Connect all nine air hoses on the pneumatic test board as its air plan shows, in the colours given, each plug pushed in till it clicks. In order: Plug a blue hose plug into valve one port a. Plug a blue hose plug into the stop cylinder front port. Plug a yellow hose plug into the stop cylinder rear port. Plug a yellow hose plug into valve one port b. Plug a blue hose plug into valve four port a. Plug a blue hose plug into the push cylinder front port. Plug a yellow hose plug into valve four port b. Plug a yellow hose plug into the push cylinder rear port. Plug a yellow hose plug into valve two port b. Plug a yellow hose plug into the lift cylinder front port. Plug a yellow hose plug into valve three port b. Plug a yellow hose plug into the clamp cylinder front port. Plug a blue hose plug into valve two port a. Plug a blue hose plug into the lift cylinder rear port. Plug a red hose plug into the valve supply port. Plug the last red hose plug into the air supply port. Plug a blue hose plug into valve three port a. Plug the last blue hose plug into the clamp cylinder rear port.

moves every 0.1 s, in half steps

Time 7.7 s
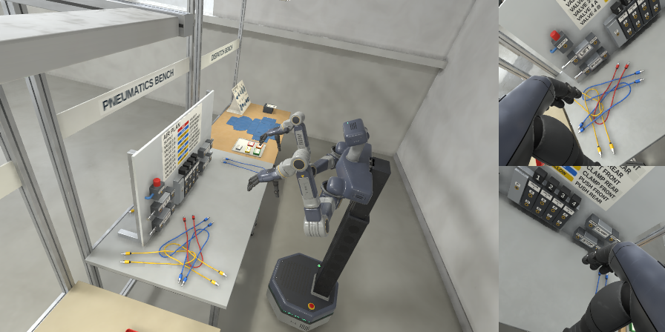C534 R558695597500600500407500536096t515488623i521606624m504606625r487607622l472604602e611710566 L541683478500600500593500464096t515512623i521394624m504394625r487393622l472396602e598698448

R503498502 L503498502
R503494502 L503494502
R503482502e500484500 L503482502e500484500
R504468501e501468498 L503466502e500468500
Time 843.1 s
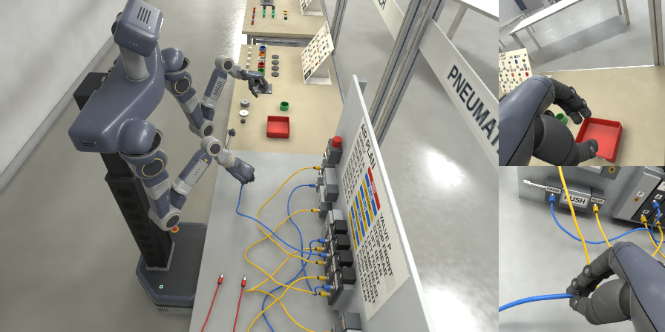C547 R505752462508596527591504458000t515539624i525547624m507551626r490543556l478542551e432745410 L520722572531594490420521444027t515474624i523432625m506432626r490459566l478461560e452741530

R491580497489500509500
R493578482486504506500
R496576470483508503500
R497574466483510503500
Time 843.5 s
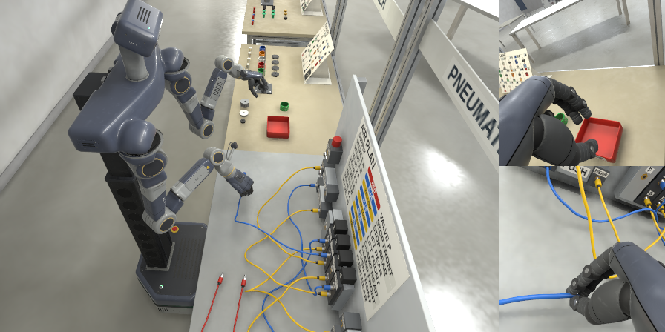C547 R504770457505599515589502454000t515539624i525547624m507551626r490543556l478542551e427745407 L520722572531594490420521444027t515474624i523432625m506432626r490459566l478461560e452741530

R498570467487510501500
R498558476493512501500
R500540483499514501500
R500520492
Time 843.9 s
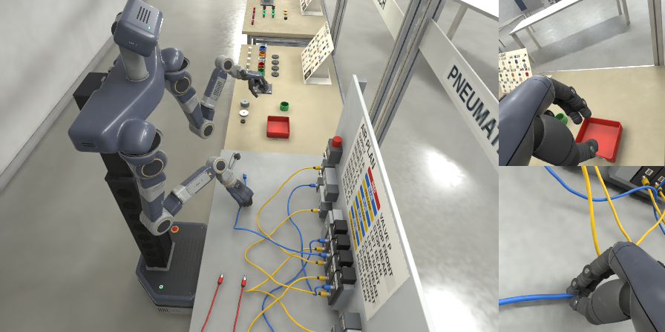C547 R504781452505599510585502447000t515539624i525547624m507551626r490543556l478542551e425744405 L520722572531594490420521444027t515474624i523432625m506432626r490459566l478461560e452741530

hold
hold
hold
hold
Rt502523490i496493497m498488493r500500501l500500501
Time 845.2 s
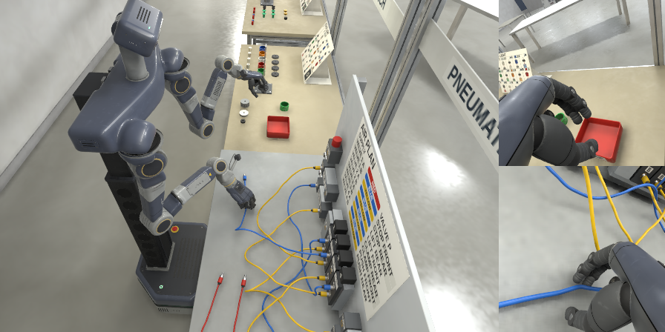C547 R504782452505599510585502447031t515524624i524570626m506570625r490541565l479539558e425744405 L520722572531594490420521444027t515474624i523432625m506432626r490459566l478461560e452741530

Rr500499501l500500502
R496490499r500499501
R494476500
R493458499
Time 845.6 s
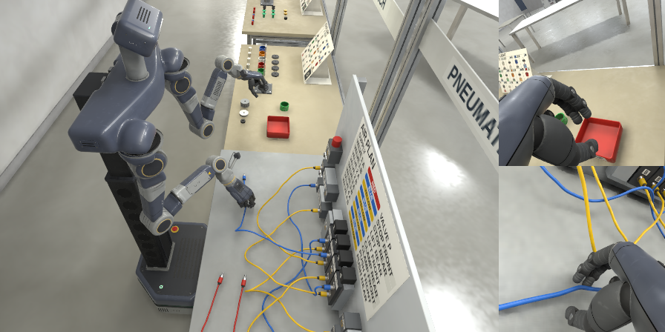C547 R504778452505599510584502447030t515524624i524570626m506570625r490540566l478539560e425744405 L520722572531594490420521444027t515474624i523432625m506432626r490459566l478461560e452741530

R492444500
R489432500
R489424500
R490440499
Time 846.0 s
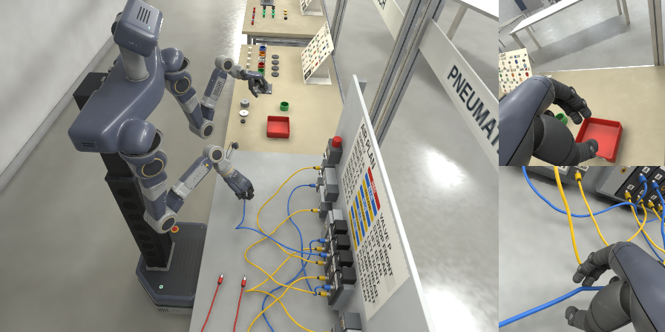C547 R502763453505599511585501447030t515524624i524570626m506570625r490540566l478539560e428745407 L520722572531594490420521444027t515474624i523432625m506432626r490459566l478461560e452741530

R496472499
hold
R499500499
hold
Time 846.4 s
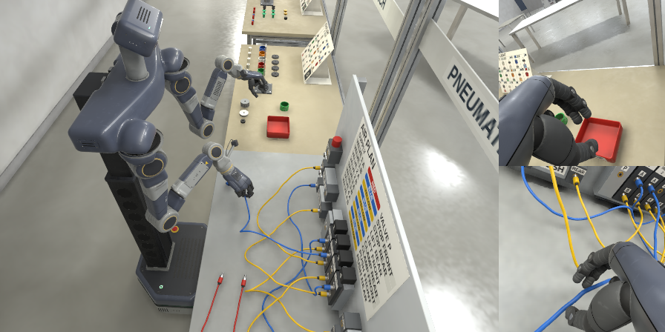C547 R502762452505599510585502447030t515524624i524570626m506570625r490540566l478539560e429745408 L520722572531594490420521444027t515474624i523432625m506432626r490459566l478461560e452741530

hold
hold
hold
Rm500499500
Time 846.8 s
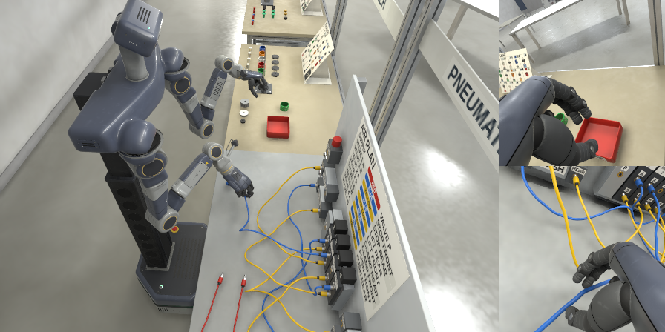C547 R502762453505599510585502447030t515524624i524570626m506570625r490540566l478539560e429745408 L520722572531594490420521444027t515474624i523432625m506432626r490459566l478461560e452741530

hold
B499499500
B494492500
B486480500
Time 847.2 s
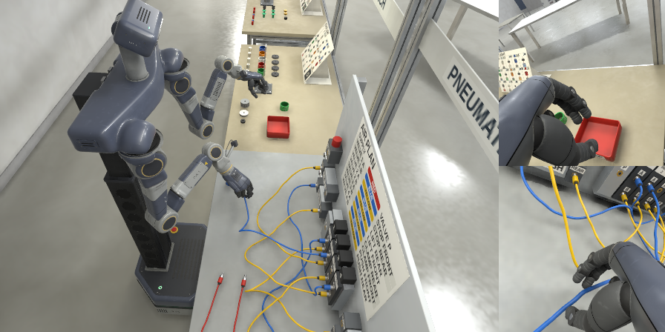C547 R501762451504599510585502447030t515524624i524570626m506569625r490540566l478539560e428745407 L519723571531594490420520443027t515474624i523432625m506432626r490459566l478461560e451741528

B478467500
B472459500
B470455500
B471457500
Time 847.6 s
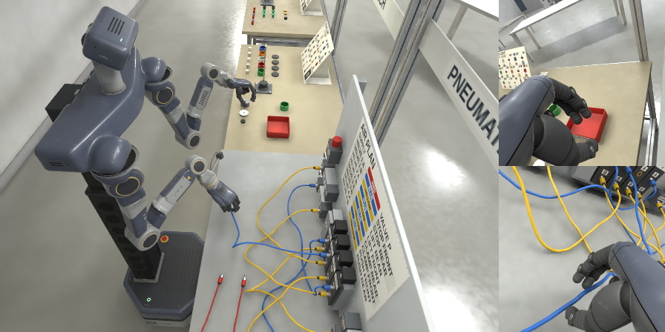C547 R486762432505599511585502447030t515524624i524570626m506569625r490540566l478539560e416745390 L504721551532594491420521444027t515474624i523432625m506432626r490459566l478461560e439741512

B475464500
R506500508500500500500 B482475500
R503500508 B492487500
hold
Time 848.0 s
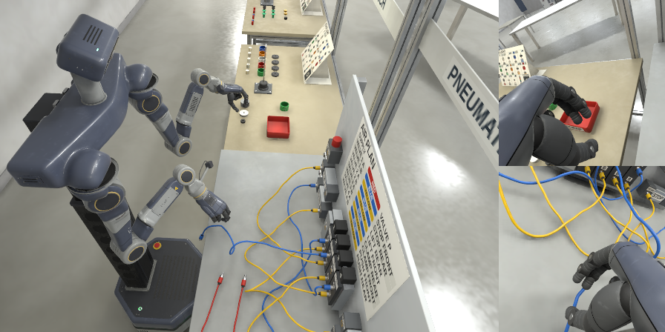C547 R480762423505599511584501447030t515524624i524570626m506569625r490540566l478539560e408745379 L497721543532594491420521444027t515474624i523432625m506432626r490459566l478461560e431741501

hold
hold
hold
hold
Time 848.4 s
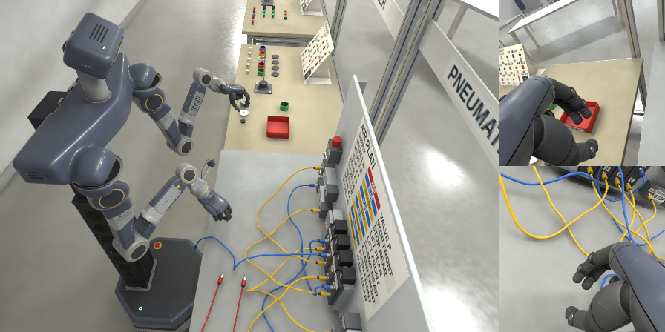C547 R481762424505599511584502447030t515524624i524570626m506569625r490540566l478539560e408745380 L499722544531594490420521444027t515474624i523432625m506432626r490459566l478461560e431741501

hold
hold
hold
hold
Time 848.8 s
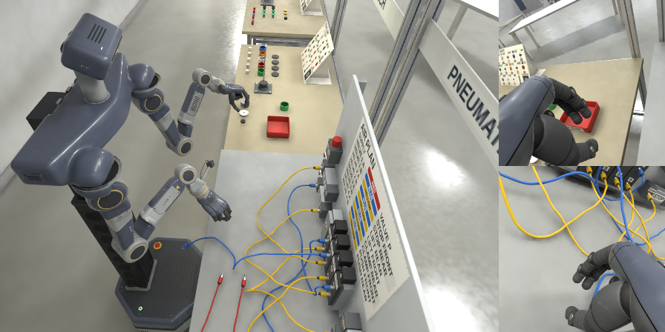C547 R480762424505599511585502447030t515524624i524570626m506569625r490540566l478539560e408745379 L498722544531594490420521444027t515474624i523432625m506432626r490459566l478461560e431741501

hold
hold
R500500520500486500500t500503500i500498500m500499500
R506502542499470499500t501508499i500495499m500496499r500500498l501500499
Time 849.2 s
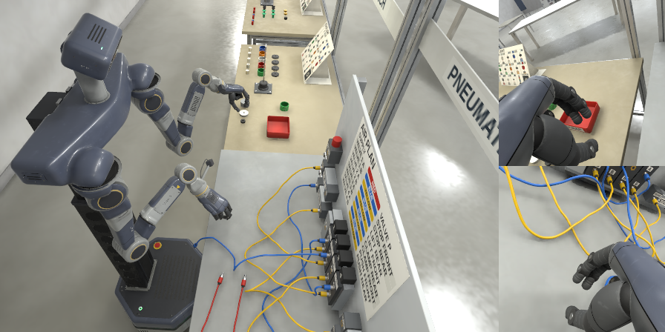C547 R481762427504599511588502453028t515525624i524569626m506568625r490540566l478539560e408745380 L498722544531594490420521444027t515474624i523432625m506432626r490459566l478461560e431741501

R507504552500464497500t500503499i500497499m500498499r500500499l501500500
R507504552501464499500t500499500i500500499m500501500r500500501
R506502551501464499500i500502501m500502501r500500501
R507502549500464497500
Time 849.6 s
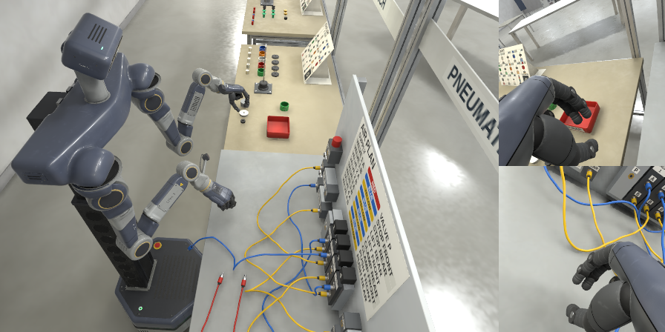C547 R483763439502599512598500479026t515527624i524568625m506568625r490540566l479539560e411745381 L498722544531594490420521444027t515474624i523432625m506432626r490459566l478461560e431741501

R507502549500464497500
R507502549501466499500
R509502551501466499500
R509504551501464499500
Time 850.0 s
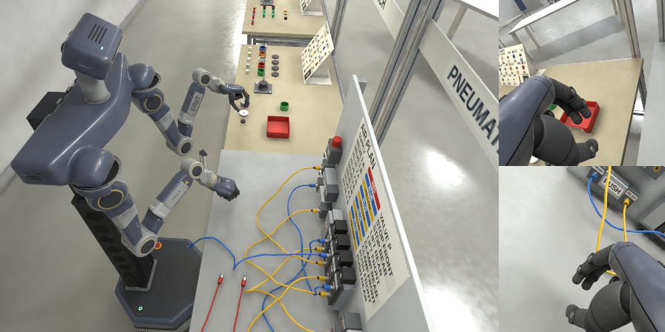C547 R485764450500599512600499506027t515526624i524568626m506568626r490540566l479539560e415744384 L498722544531594490420521444027t515474624i523432625m506432626r490459566l478461560e431741501

R507502549501464499500
R506502548501466499500
R507502549501466499500
R507502549503464497500
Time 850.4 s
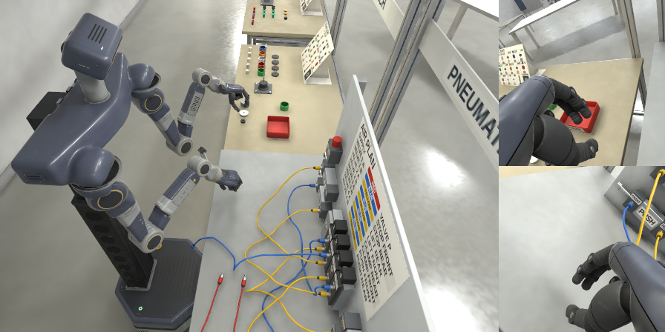C547 R487765462497599512595499532027t515526624i524568626m506568626r490540566l479539560e420744388 L498722544531594490420521444027t515474624i523432625m506432626r490459566l478461560e431741501

R507502549503464497500
R507502547501468499500
R504500527501482499500
R499500507501494499500
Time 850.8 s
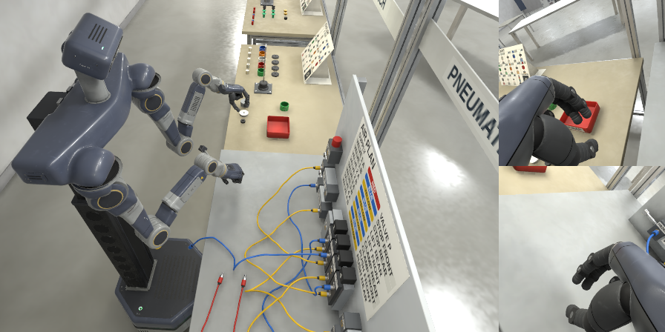C547 R489765470496599512587497549027t515526624i524568626m506568626r490540566l479539560e425742391 L499722544531594490420521444027t515474624i523432625m506432626r490459566l478461560e431741501

hold
R497498497
hold
hold
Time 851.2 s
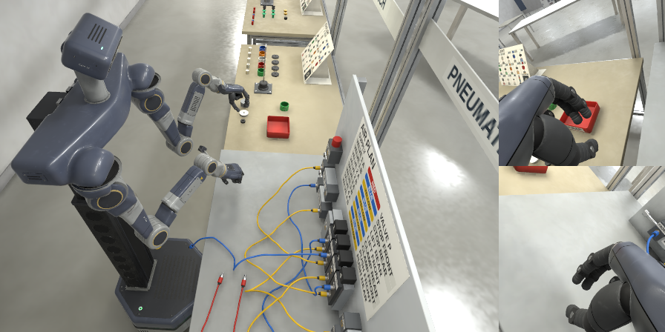C547 R489765470496599512587497549027t515526624i524568626m506568626r490540566l479539560e424742391 L498722544531594490420521444027t515474624i523432625m506432626r490459566l478461560e431741501

hold
B499500500
B492500500
B481501500
B468501500
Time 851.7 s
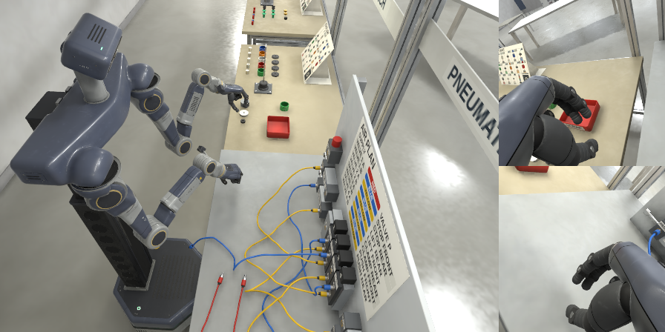C547 R486766470496599512587498549027t515526624i524568626m506568626r490540566l479539560e421743391 L496722544531595490420520444027t515474624i523432625m506432626r490459566l478461560e427741501

B457501500
B448501500
B441502500
B438502500
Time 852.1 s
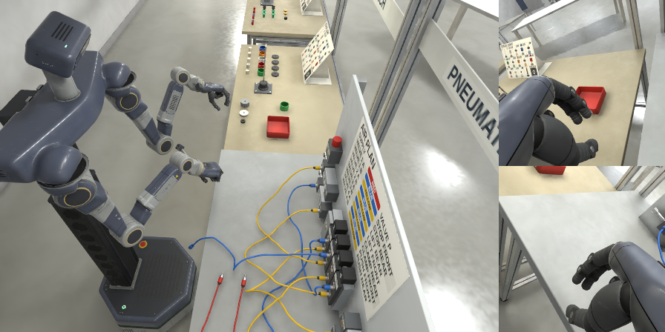C547 R463765472496599512587497549027t515526624i524568626m506568626r490540566l479539560e399743392 L472722546532594490420521443027t515474624i523432625m506432626r490459566l478461560e405741503

B437502500
B439502500
B444502500
B451501500
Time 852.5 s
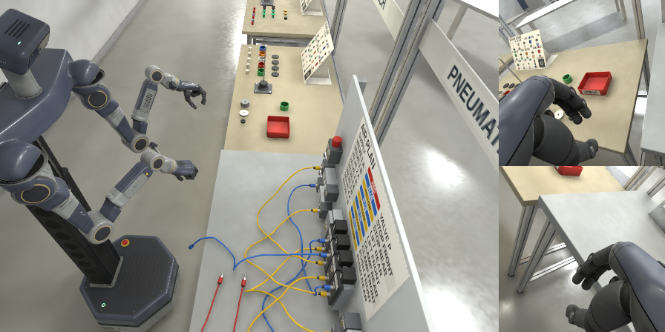C547 R439765473497599512587497549027t515526624i524568626m506568626r490540566l479539560e372742395 L449722547532594490420521444027t515474624i523432625m506432626r490459566l478461560e379741505

B460501500
B472501500
B485501500
hold
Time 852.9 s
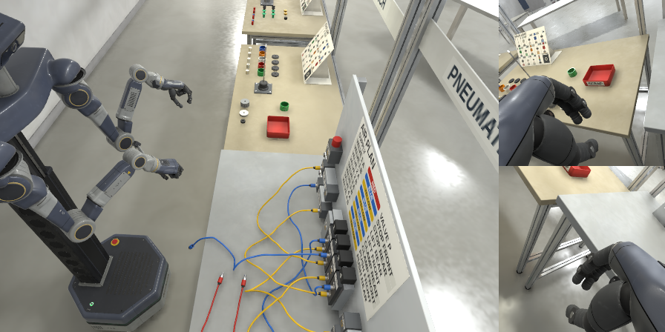C547 R422765474497599512587497549027t515526624i524568626m506568626r490540566l479539560e359742395 L432721548532594490420521444027t515474624i523432625m506432626r490459566l478461560e366741505

hold
hold
hold
hold
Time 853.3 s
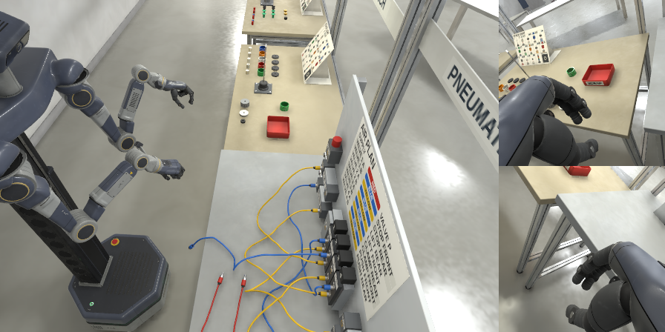C547 R424766474496599512587497549027t515526624i524568626m506568626r490540566l479539560e359742395 L434722548531595490420521444027t515474624i523432625m506432626r490459566l478461560e366741506

hold
hold
hold
hold
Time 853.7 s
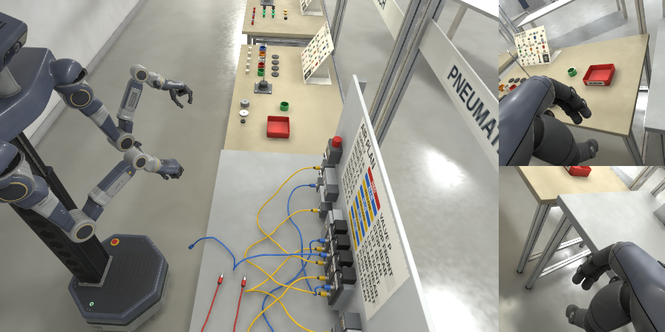C547 R423765475496599512587497549027t515526624i524568626m506568626r490540566l479539560e359742396 L433722549531594490420521444027t515474624i523432625m506432626r490459566l478461560e366741506

hold
R504514482484500496500t500495500i500504499m500504499
R511530463470500490500
R514536457466500489500i500504500m500503500
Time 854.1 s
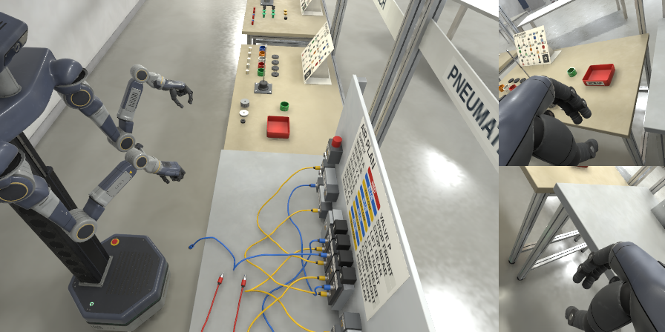C547 R425769470500600501587500549033t515523624i524571625m506571625r490540566l479539560e360742396 L433722548531594490420521444027t515474624i523432625m506432626r490459566l478461560e366741506

R514536457465500490500
R515536459465498490500
R517536457465498490500
R515536456465498490500
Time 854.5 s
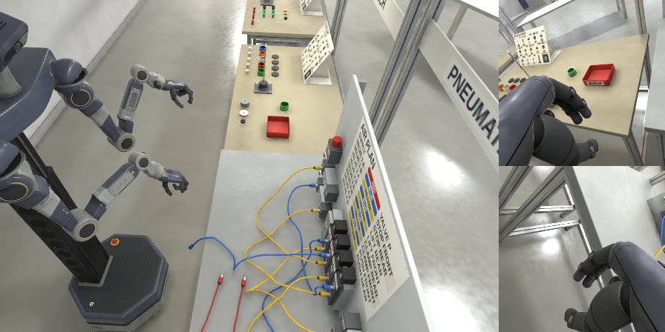C547 R429777460507596474587507549036t515521624i524573626m506572625r490540566l479539560e361742396 L433722548531594490420521444027t515474624i523432625m506432626r490459566l478461560e366741506

R514536457465498490500
R514538457465496490500
R515538459466494489500
R515538456466494489500
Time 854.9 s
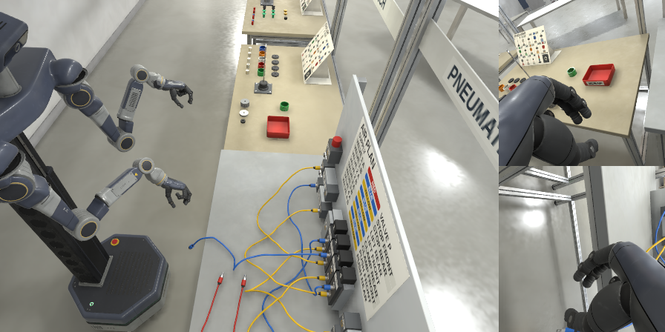C547 R433785450515585450586514549036t515521624i524573626m506572625r490540566l479539560e362742396 L433722548531594490420521444027t515474624i523432625m506432626r490459566l478461560e366741506

R515538456465494490500
R515540456465494490500
R514540457466494489500
R514538455466492489500
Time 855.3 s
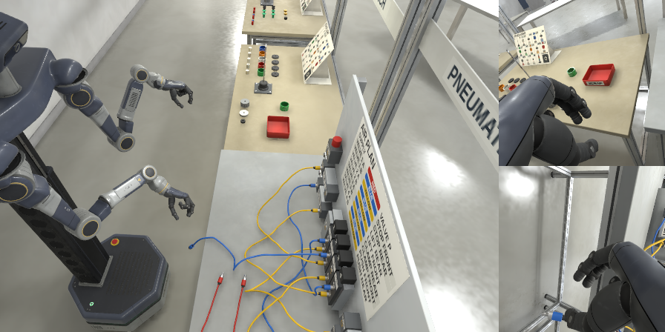C547 R437792441522570432585520548036t515521624i524573626m506572625r490540566l479539560e363741397 L433722548531594490420521444027t515474624i523432625m506432626r490459566l478461560e366741506

R515538456466492489500
R515540456467492490500
R513536462470492493500
R506522475482494496500
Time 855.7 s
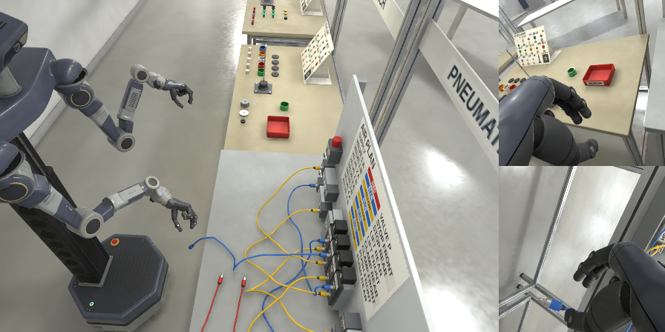C547 R441801430531546417584527547036t515521624i524573626m506572625r490540566l479539560e365741398 L433722548531594490420521444027t515474624i523432625m506432626r490459566l478461560e366741506

hold
hold
R499498499
R500500494
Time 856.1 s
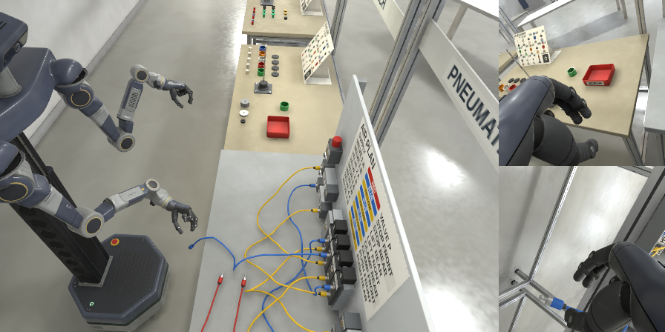C547 R441802429533544416583528548036t515521624i524573626m506572625r490540566l479539560e365741398 L433722548531594490420521444027t515474624i523432625m506432626r490459566l478461560e366741506

R508508480499502507500
R518516465497502514500
R522520457496502516500
R518518462497502514500
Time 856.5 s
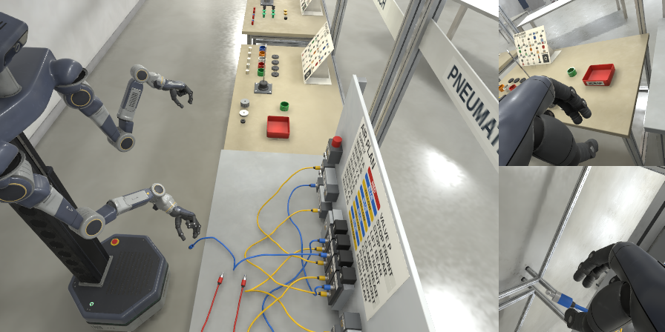C547 R445806422527545415581537545036t515521624i524573626m506572625r490540566l479539560e367740397 L433722548531594490420521444027t515474624i523432625m506432626r490459566l478461560e366741506

R508510477
R501502490500500503500
hold
hold
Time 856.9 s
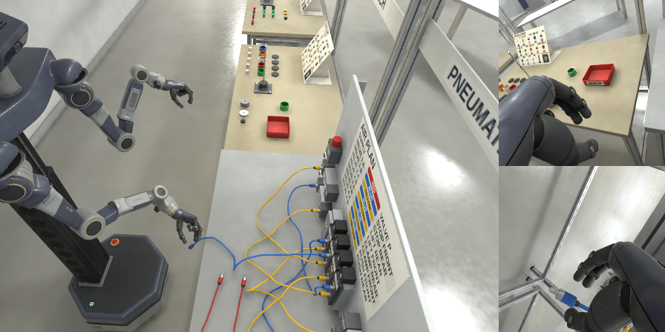C547 R446806420526545415580539545036t515521624i524573626m506572625r490540566l479539560e367740397 L433722548531594490420521444027t515474624i523432625m506432626r490459566l478461560e366741506

R503506489503500500500
R506510477
R507512473503502500500
R507510476503502500500
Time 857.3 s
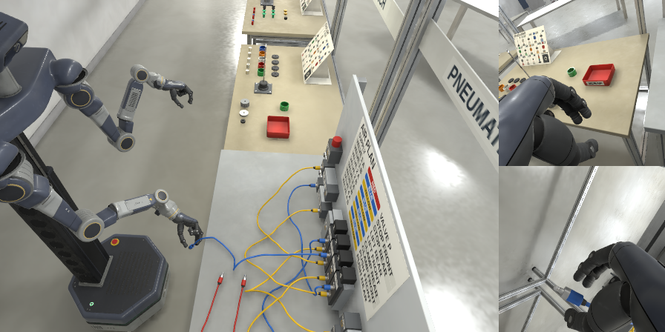C547 R448809416525547415580539545036t515521624i524573626m506572625r490540566l479539560e367741395 L433722548531594490420521444027t515474624i523432625m506432626r490459566l478461560e366741506

R504506484
hold
hold
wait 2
R499500496
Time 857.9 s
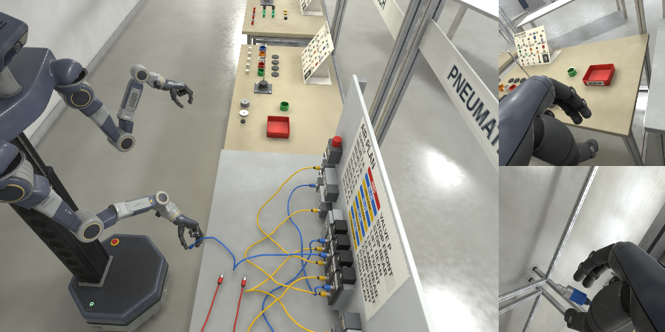C547 R448809415525547415580538545036t515521624i524573626m506572625r490540566l479539560e366741395 L433722548531594490420521444027t515474624i523432625m506432626r490459566l478461560e366741506

R499502493
hold
hold
hold
Rt500505500i500494500m500495500
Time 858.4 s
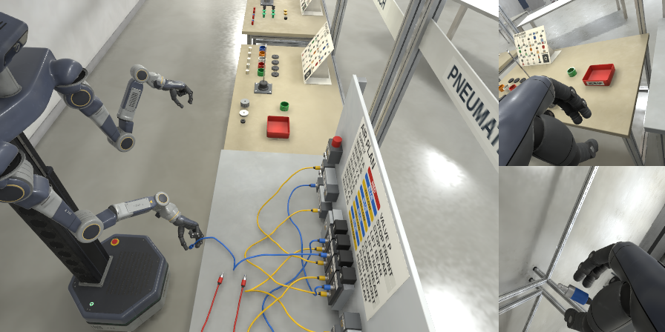C547 R448810414525547415580538545036t515521624i524573626m506572625r490540566l479539560e366741394 L433722548531594490420521444027t515474624i523432625m506432626r490459566l478461560e366741506

hold
Ri500494500m500495500
Rt500504500i500494500m500495500
Rt500503500i500494500m500495500
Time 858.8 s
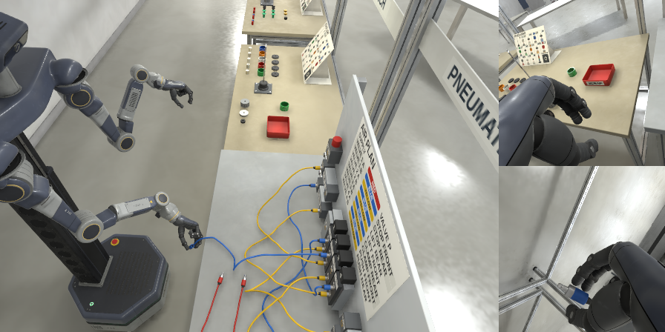C547 R448810414525547415580538545022t515527624i524564626m506565625r490540566l479539560e366741394 L433722548531594490420521444027t515474624i523432625m506432626r490459566l478461560e366741506

Rt500503500i500494500m500495500
Rt500504500i500493500m500495500
Rt500504500i500494500m500495500
Rt500504500i500493499m500495500
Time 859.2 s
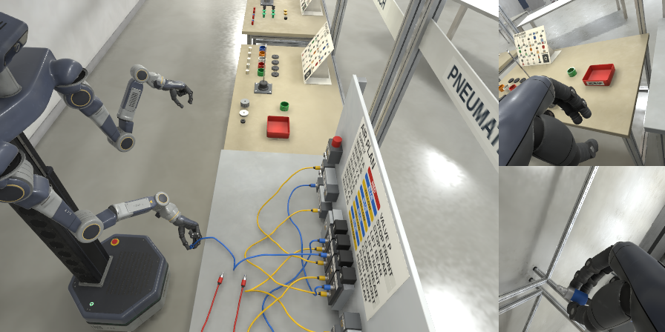C547 R448810414525547415580538545013t515530624i524558626m506559626r490540566l479539560e366741394 L433722548531594490420521444027t515474624i523432625m506432626r490459566l478461560e366741506

Rt500499500i500498499m500495500
Rm500494500
Rt500507499i499496499m500498499
Rt501518495i498492498m499496497r500500498l500500498
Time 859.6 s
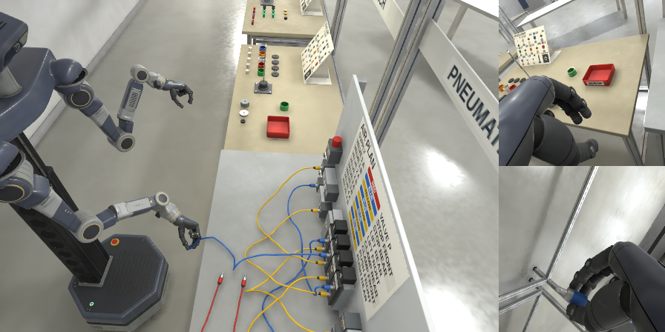C547 R448810414525547415580538545012t515528625i524556625m506555626r490540566l479539560e366741394 L433722548531594490420521444027t515474624i523432625m506432626r490459566l478461560e366741506

Rt502527491i497488496m499492495r500500497
Rt503527489i497486494m499489493l500500497
Rt503524491i497485494m499488494r500500497
Rr500500497l501501498
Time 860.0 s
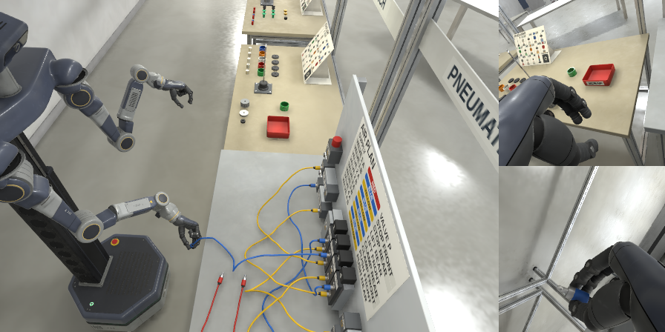C547 R448810414525547415580538545006t514534624i524555626m505555625r490540562l479540557e366741394 L433722548531594490420521444027t515474624i523432625m506432626r490459566l478461560e366741506

Rl501501498
Rr500500497l501501498
hold
R497482497507506504500m501490495r500501497l500500498
R496454496517514508500
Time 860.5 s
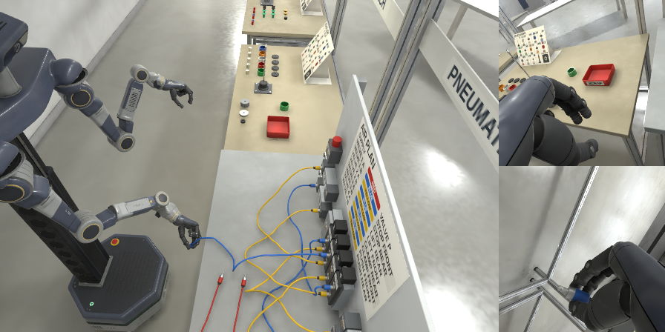C547 R448808414523549416581539545006t514534624i524554626m505554624r490540559l479541554e366741394 L433722548531594490420521444027t515474624i523432625m506432626r490459566l478461560e366741506

R494436497523520511500r500501498l500500498
R494430497524522513500
R493430496524522513500
R493430496526524511500r499501499l500501499
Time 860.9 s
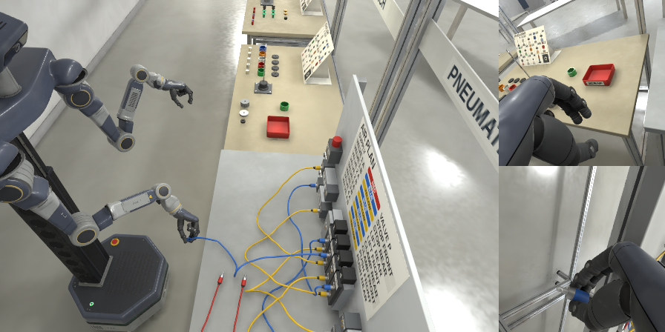C547 R446796414508563423584538540006t514534624i524554625m507555625r490541557l479541552e364742392 L433722548531594490420521444027t515474624i523432625m506432626r490459566l478461560e366741506

R493432496524524510500
R493432496524524510500
R494432494524524510500t504524491r500501499
R496434493524526507500
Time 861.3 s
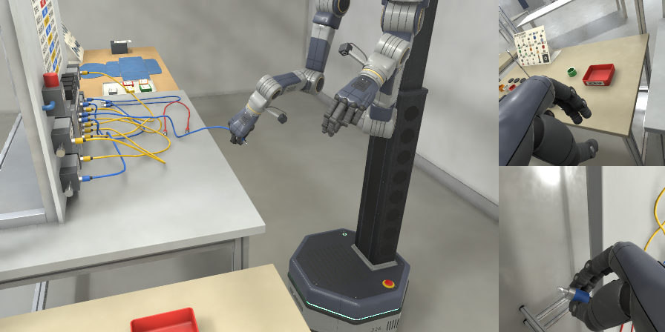C526 R493652619490578561429538440005t514534624i524554625m507555625r490542556l478542551e559613667 L550594497467594498555521581027t515474624i523432625m506432626r490459566l478461560e598613561

R501440511479528488500
R501442513480528489500
R500446513481528491500
R498450514481530493500
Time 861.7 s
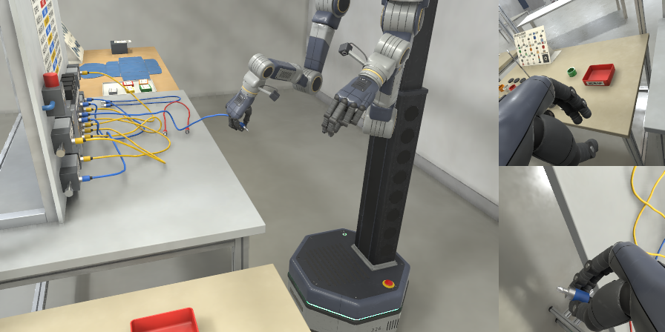C526 R493640621508587548421535450005t514534624i524554625m507555625r490543556l478542551e556612665 L550594497467594498555521581027t515474624i523432625m506432626r490459566l478461560e598613561

R498450514480530496500
R498450514480530496500
R499452516480530496500
R499452516479530498500
